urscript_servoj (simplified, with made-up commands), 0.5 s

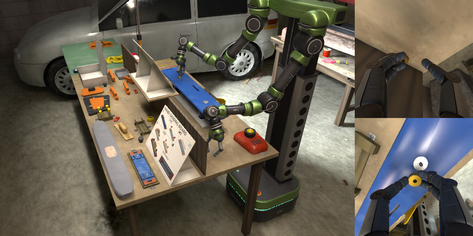R joints 54 27 87 41 -112 101, 441 -611 165, -3 -3 -100, -74 -67 5, 18, tips 0 -18 145, 12 16 146, -12 18 146. L joints -10 22 72 -37 -106 -51, 623 202 44, 27 7 -96, -48 87 -8, 32, tips 0 25 146, 12 -24 147, -12 -24 147. Torso joints 687. Base. Camera 1340 1359 1154, -34 -77 -54, -91 41 -1
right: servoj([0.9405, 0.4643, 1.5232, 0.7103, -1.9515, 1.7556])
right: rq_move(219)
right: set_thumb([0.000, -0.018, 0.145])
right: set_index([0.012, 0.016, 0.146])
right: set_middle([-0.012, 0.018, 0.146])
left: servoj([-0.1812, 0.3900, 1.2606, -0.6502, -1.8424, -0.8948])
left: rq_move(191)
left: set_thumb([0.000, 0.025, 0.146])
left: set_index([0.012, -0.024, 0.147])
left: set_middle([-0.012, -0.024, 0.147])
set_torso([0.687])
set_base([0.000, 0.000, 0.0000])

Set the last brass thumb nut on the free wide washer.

right: servoj([0.9411, 0.4636, 1.5259, 0.7112, -1.9533, 1.7566])
right: rq_move(249)
right: set_thumb([0.000, -0.008, 0.142])
right: set_index([0.012, 0.009, 0.144])
right: set_middle([-0.012, 0.008, 0.143])
left: servoj([-0.1589, 0.4948, 1.0786, -0.7013, -1.4506, -1.5069])
set_base([0.000, 0.000, 0.0001])
